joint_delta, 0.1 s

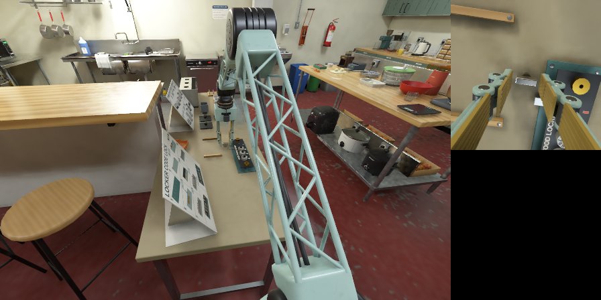R joints 21 51 78 0 51 1, 892 -333 39, 0 0 -100, -38 -92 0, 48. Torso joints 34. Base. Head -31 36. Camera 55 165 680, 69 -41 -59, -51 -86 0

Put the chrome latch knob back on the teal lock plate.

R500500502500496500500 B500500500
